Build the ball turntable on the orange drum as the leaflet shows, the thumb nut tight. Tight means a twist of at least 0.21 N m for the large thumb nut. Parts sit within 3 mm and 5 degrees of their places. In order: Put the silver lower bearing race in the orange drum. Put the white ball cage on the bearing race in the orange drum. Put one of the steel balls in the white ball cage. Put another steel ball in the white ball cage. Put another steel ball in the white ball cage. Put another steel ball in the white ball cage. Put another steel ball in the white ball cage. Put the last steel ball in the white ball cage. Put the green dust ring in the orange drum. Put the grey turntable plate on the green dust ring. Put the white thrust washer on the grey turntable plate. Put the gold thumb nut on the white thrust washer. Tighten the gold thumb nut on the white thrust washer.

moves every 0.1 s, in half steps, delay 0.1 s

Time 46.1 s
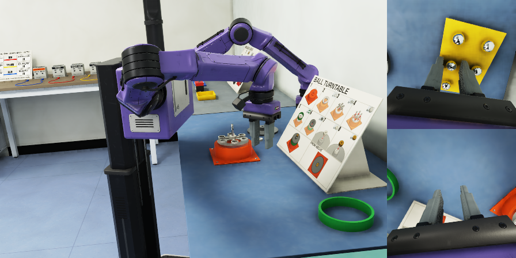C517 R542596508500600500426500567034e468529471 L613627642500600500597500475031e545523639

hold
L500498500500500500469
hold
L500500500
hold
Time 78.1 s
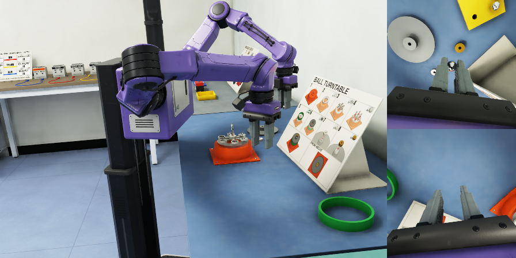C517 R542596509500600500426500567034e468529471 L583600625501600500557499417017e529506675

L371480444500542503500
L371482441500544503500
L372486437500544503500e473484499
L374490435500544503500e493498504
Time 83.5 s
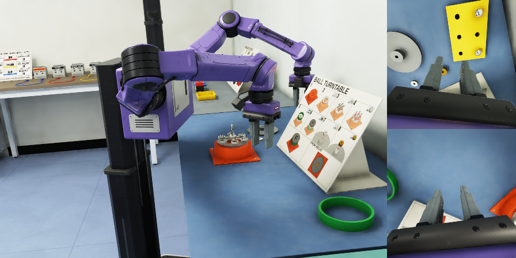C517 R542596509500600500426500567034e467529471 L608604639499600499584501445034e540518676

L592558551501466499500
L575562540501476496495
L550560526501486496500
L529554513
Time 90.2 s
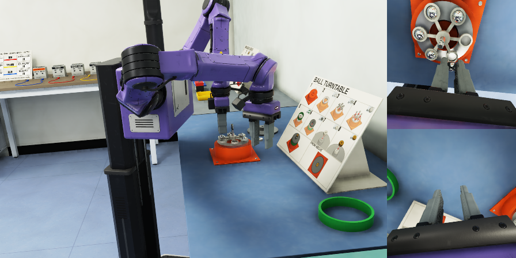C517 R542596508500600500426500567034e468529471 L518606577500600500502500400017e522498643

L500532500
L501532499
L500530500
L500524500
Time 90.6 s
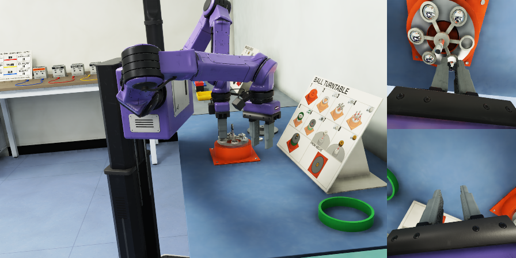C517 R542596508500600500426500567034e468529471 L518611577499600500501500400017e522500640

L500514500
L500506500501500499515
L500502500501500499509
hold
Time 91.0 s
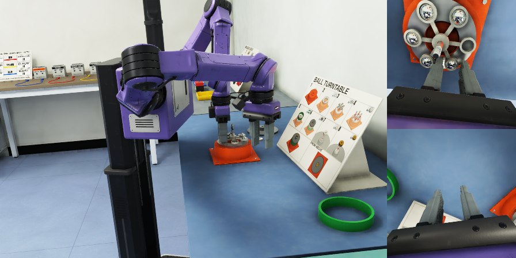C517 R542596509500600500426500567034e468529471 L518614577500600500501500400032e523500638

hold
hold
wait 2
L500480500
L500458503
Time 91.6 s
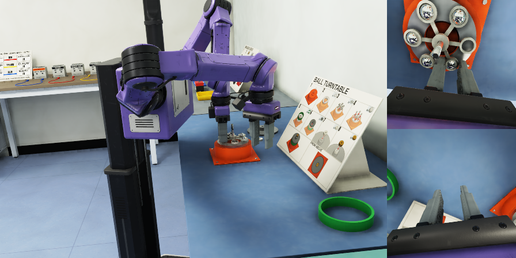C517 R542596509500600500426500567034e468529471 L518614577500600500501500400026e522500637

L509426514500498500500
L521410531500494500500
L541412555500486500500
L557426576500478500500e498496619
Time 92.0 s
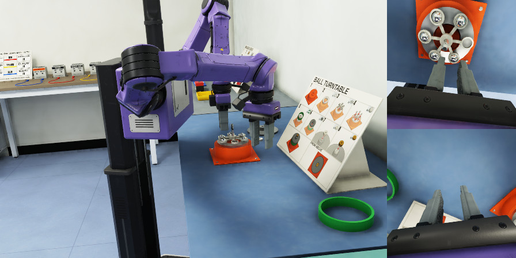C517 R542596508500600500426500567034e468529471 L520601580500600500504500400026e521498646

L575446590500472500500e508512623
L587460594501468501500e516526620
L596474594501468501500e511530604
L600482589503466500504e510534592
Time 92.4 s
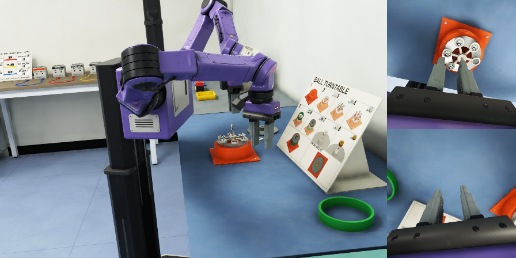C517 R542596509500600500426500567034e467529471 L533591595500600499520499402026e521498667

L604490585503468500500e508534576
L607494579503466500500
L612500576501468499500
L616504569501466499500
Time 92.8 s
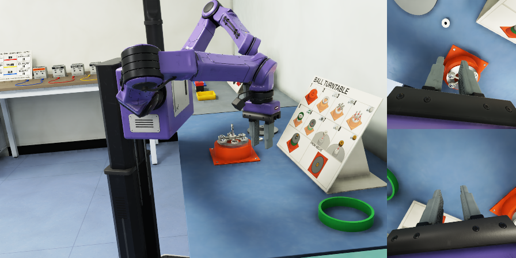C517 R542596509500600500426500567034e467529471 L551589609499600499539500408030e523505682

L621508565501466499500
L622512558501466499500
L624516552501466499500
L626522545501468499504
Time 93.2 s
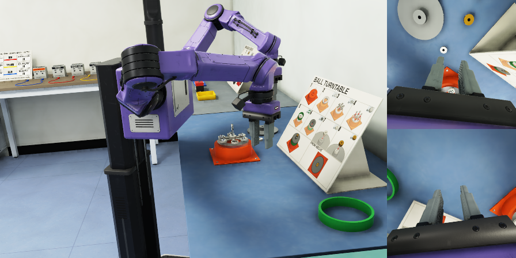C517 R542596509500600500426500567034e467529471 L571591620499600499556500417030e525508686

L628526536501468499500e552530469
L630532529501468499497e557536460
L629540521501466499500e562542452
L625548514501466499500
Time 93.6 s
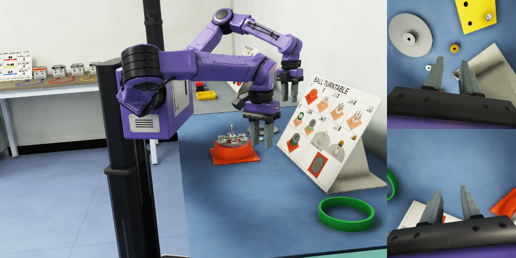C517 R542596509500600500426500567034e467529471 L593595627499600499571500430031e533513682

L619558505501466499500
L612570498500468497500
L595584493501474496500
L575594491501480496500
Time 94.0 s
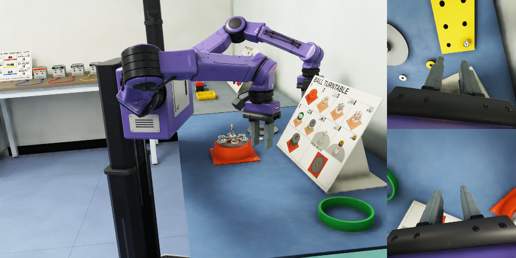C517 R542596509500600500426500567034e468529471 L613605628499600500583501445031e544522671

L545588493
L523570497500494497500
L507540498
L501518499
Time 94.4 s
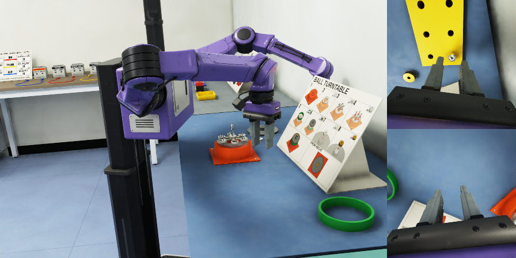C517 R542596508500600500426500567034e468529471 L621619627499600500587501451031e551533663

hold
hold
hold
L500514503
L500528503500498500500
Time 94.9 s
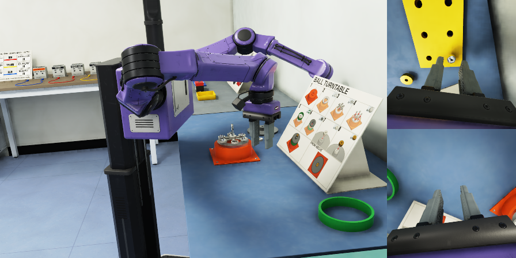C517 R542596508500600500426500567034e468529471 L621620627500600500587500451031e552534663

L499540501
L500538500
L500526500
hold
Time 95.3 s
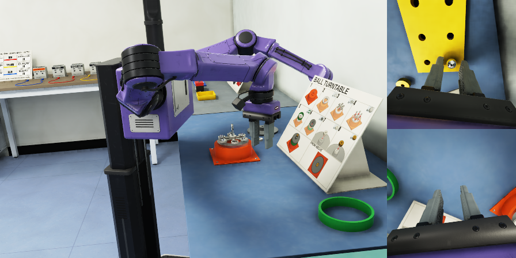C517 R542596509500600500426500567034e468529471 L621626627500600500588500452031e553537662

hold
hold
L500498500500500500469
hold
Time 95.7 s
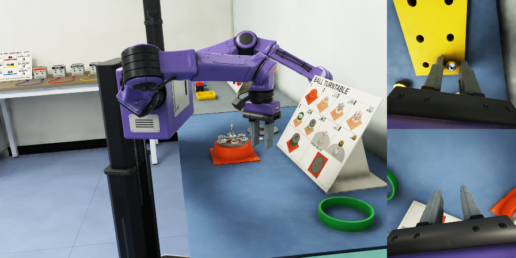C517 R542596509500600500426500567034e468529471 L621628627500600500588500452031e553538662

L500500500
hold
L500492500
L500480500
L500468500
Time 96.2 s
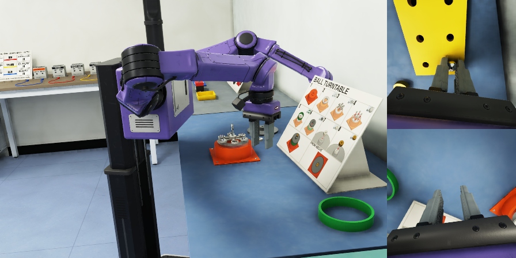C517 R542596509500600500426500567034e468529471 L621627627500600500588500452017e553538662

L499464501
L499470501
hold
hold
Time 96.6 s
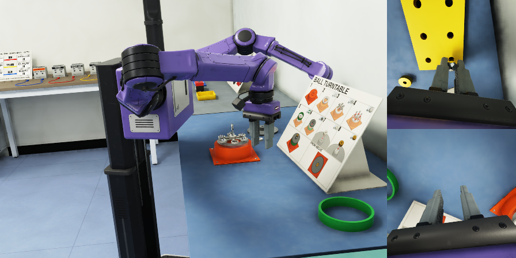C517 R542596509500600500426500567034e468529471 L621622627500600500588500452017e552535663

hold
hold
hold
L497480500
L492458503
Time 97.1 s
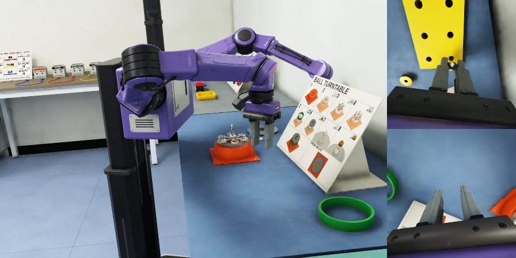C517 R542596509500600500426500567034e468529471 L621621627500600500588500452017e552534663

L473432511500504500500e475456535
L450418518500506500500
L417426521500508500500
L392442518500510500500
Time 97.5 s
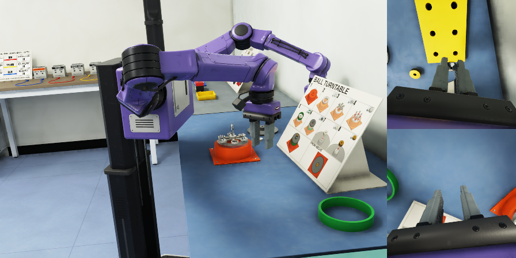C517 R542597508500600500426500567034e468529471 L617612628501600500587500450017e548528667

L376462506500510503500
L371474494500512503500
L371480477500512503500e444456538
L373482465500512503500e450462527
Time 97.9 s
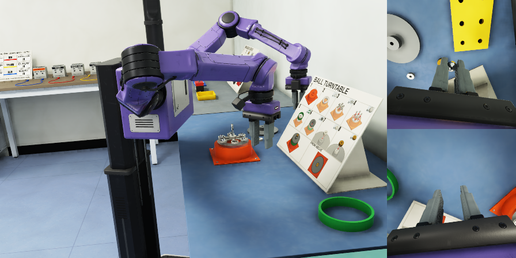C517 R542596509500600500426500567034e468529471 L598603630501600500584499445017e537516678

L376482454500512503500e456464511
L380480444500510503500e462464497
L384480434501510501500
L389480428501510501500
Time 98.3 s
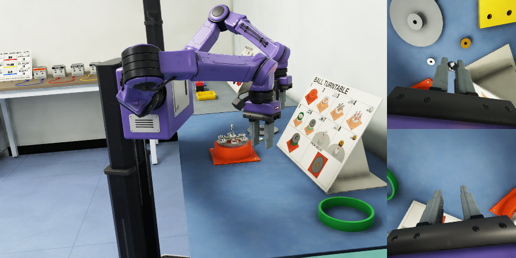C517 R542596509500600500426500567034e468529471 L576600622501600500580499439017e528509681

L393480421500512503500
L397480416499512501500
L401480412499512501500
L404482409499512501500
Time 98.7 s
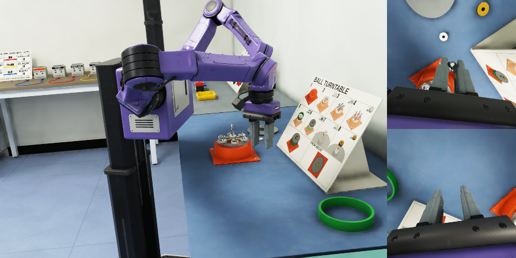C517 R542596508500600500426500567034e468529471 L558597609501600500575500434017e524502675

L407486403499512501500
L411490399499512501500e496484422
L415500395499512501500
L421512395499510501500
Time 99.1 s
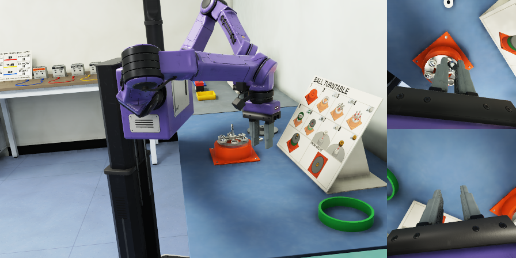C517 R542596509500600500426500567034e468529471 L542594593501600500571500429017e521498663

L431536404499508501500
L445556418499508501500
L465564444
L481558471
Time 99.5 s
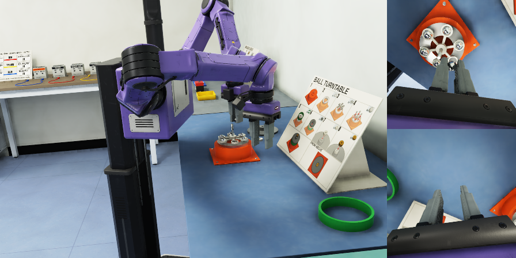C517 R542596508500600500426500567034e468529471 L530599576501600501567500425017e521498646

L494536489
L499518499
hold
hold
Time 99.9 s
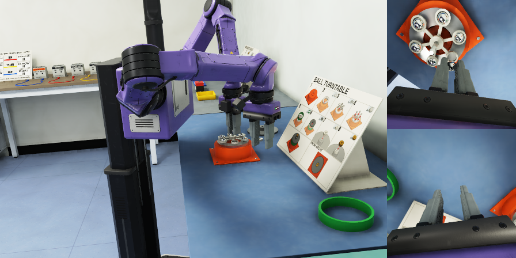C517 R542596508500600500426500567034e468529471 L528606572500600500566500425017e523500639

L499500499
hold
hold
L500510500
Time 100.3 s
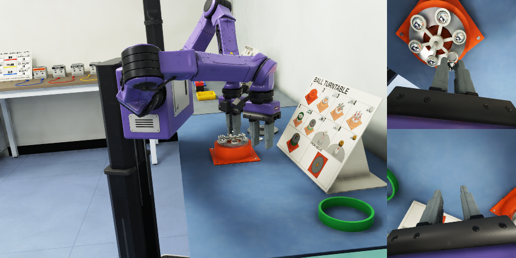C517 R542596508500600500426500567034e468529471 L528606572500600500566500425017e523500639

L500520500
L500528500
L500530500
L500528500
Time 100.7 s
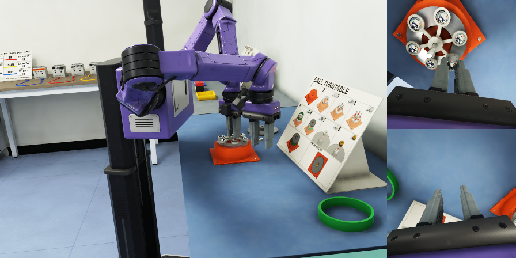C517 R542596508500600500426500567034e468529471 L528610572500600500566500425017e523501637

L500524500
hold
L500506500500500500515
L500502500500500500509
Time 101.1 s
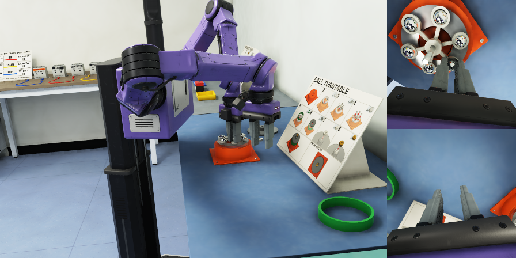C517 R542596508500600500426500567034e468529471 L528614572500600500566500424017e524502634

hold
hold
hold
hold
R506484494 L501478501
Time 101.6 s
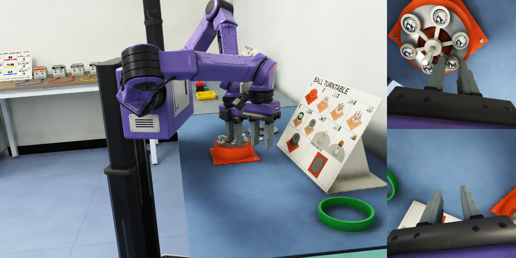C517 R542596508500600500426500567034e468529471 L528614572500600500566500424026e524502634

R515470481 L501452501
R538464457 L506416506
R558474433500500500496 L515394514
R574498416 L533384532
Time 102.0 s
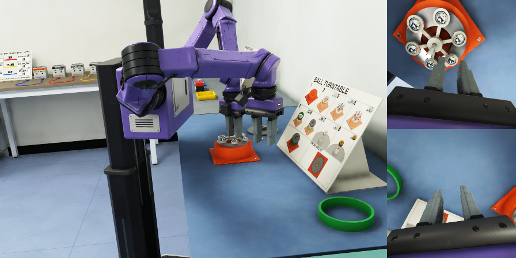C517 R544593506500600500426500567034e468527472 L528607572500600500566500425026e523500638

R582522410500500500494e553516508 L554390548
R584544409e560528507 L571408567
R581560414499500499496e564536508 L581426580
R574574419e563540510 L587446594
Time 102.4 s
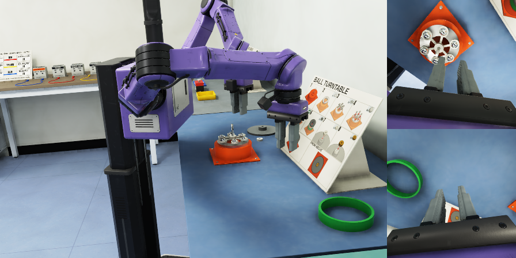C517 R558594491499600501426499567026e477529474 L536588579500600499566499424026e521497654

R567586426e564546511 L589460601
R558594436 L589476607
R548598449 L588488608
R532588467 L586502612e508538585
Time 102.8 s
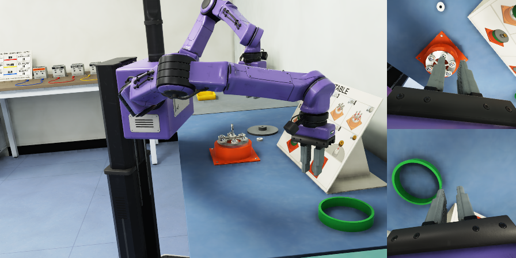C517 R570608478499600501426499567022e488537476 L551580596500600499566499425026e521499671

R518568481 L582512614
R507540493 L577524617
L568536617
L558556610
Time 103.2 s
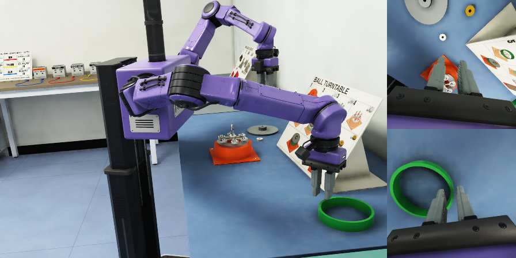C517 R574621473499600500426499567022e494543478 L565581615500600499566499425026e522506686

R499500501 L548570598
L532572568e512546542
L518562539
L506540517
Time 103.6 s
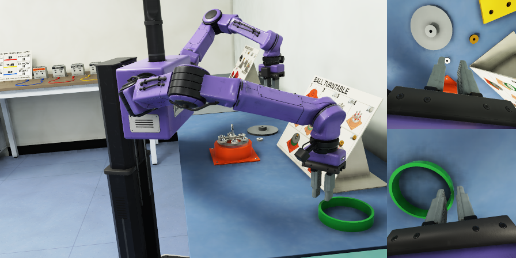C517 R574621473500600500426500567022e494543478 L574591633500600499566500425026e523515696

L502520504
hold
hold
hold
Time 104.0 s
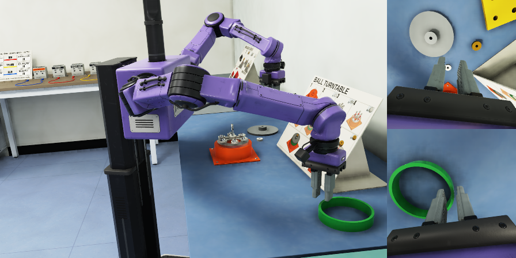C517 R574621473500600500426500567022e494543478 L574596634500600500566500424026e524517697

R501510501
R503520503
R503528503
R501528501
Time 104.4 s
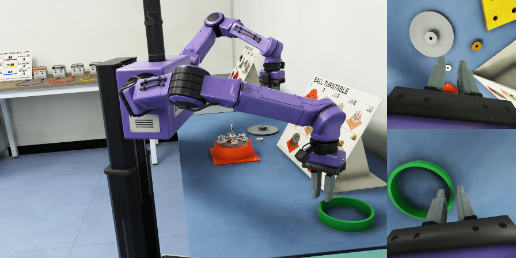C517 R574623474500600500426500567022e494544478 L574596634500600500566500424026e524517697

R500518500
hold
hold
hold
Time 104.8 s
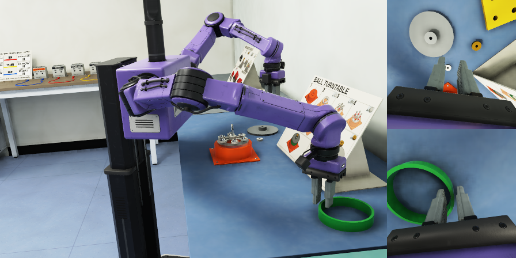C517 R575626474500600500426500567022e495545478 L574596634500600500566500424026e524517697

R500500500499500499478
hold
hold
hold
R497492500
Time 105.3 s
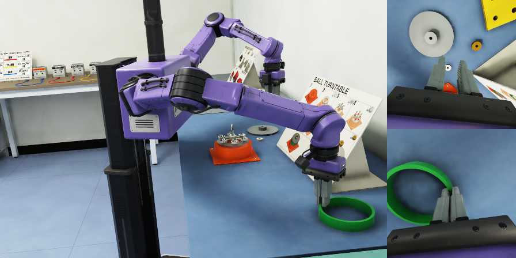C517 R575627474500600499426501567006e495545478 L575596634500600500566500424026e524517697

R499480501
R500468500
R500462500
R500470500
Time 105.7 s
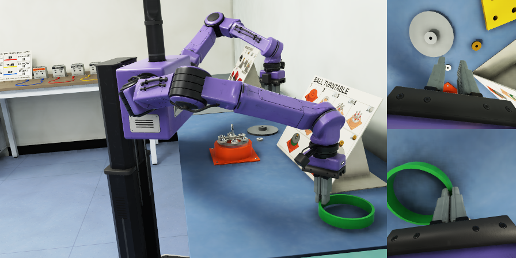C517 R574624474500600500426501567006e494544478 L575596634500600500566500424026e524517697

R500482500
hold
R500498500
hold
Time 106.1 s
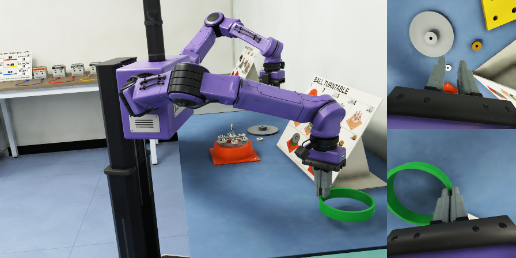C517 R575620474500600500426501567006e494542478 L575596634500600500566500424026e524517697

hold
R496480504
R490460510500498500500e484486493
R478434529500494500500e467472488
R462420546500490500500 L499500501
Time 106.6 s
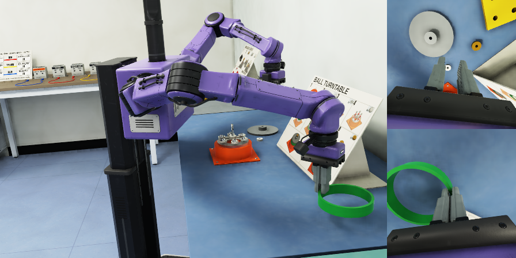C517 R574616475500600499426501567006e493541478 L575596634500600500566500424026e524517697

R447416568500484500500
R436422582501480501500
R433432594501478501500
R432440598501476501500e450474491
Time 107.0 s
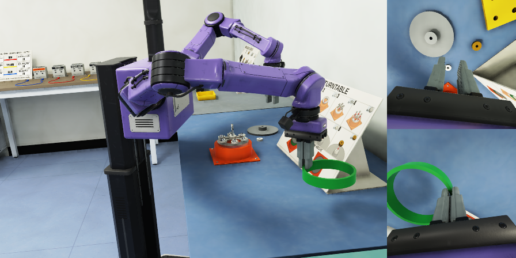C517 R565602486501600499420501559006e483534475 L574596635500600500566500424026e524517697

R431448599501476501500
R429452604501476501500
R429454607501476501500
R431458608500476503500
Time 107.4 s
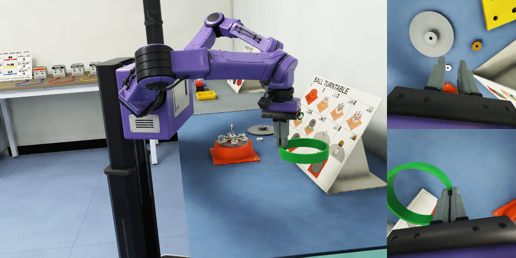C517 R553593503501600500412501548006e475529473 L574596634500600500566500424026e524517697

R432460609500476503500e486474509
R435464612501476501500
R435468612501474501500
R437470613501474501500
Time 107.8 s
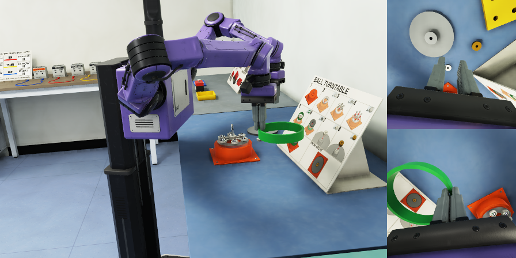C517 R541586522501600500406501534006e471524475 L575596635500600500566500424026e524517697

R437472616501476501500
R438474618501476501500
R440480619501476501500e522460540
R441484620501476501500e531460546
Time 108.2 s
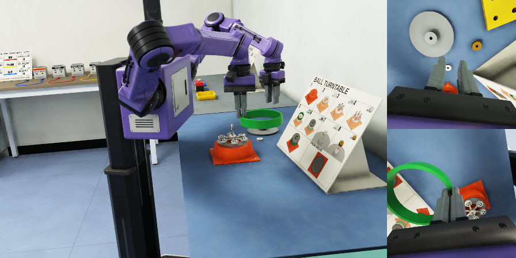C517 R530582542501600500402501520006e472517480 L574596635500600500566500424026e524517697

R442490622501476501500
R444496623501476501500
R447508623503476500500
R449522620503476500500
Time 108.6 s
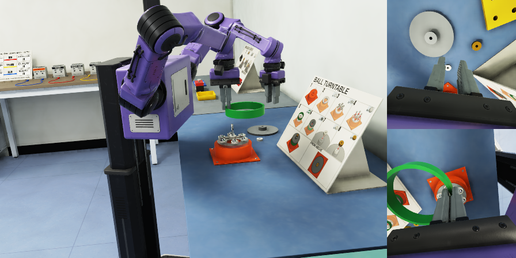C517 R520580562500600499400500506006e478509490 L574596634500600500566500424026e524517697

R458548606503480500500e563482576
R467574587503486500500e568496573
R480592556e565510556
R491596527
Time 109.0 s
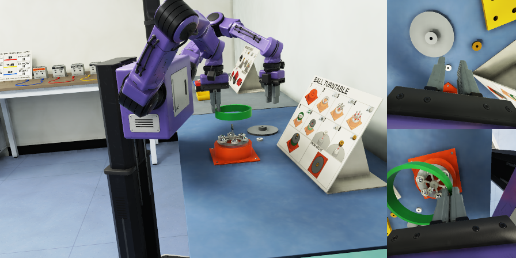C517 R513589580500600499400500495006e488505503 L574596635500600500566500424026e524517697

R497582509
R499564501
R500538500
hold
